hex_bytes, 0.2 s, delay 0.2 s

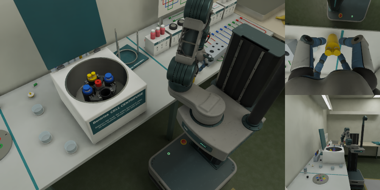R 291 946 986, 0 100 0, -100 0 6, 59, tips 0 -39 158, 39 0 157, 0 39 158, -38 0 157. Base. Camera 1053, -1 77 64, 100 1 0

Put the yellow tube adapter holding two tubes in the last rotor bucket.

7FE80081B800800800B2C8008507FF7BB8007FF8007BB7FF8458007FF800800800
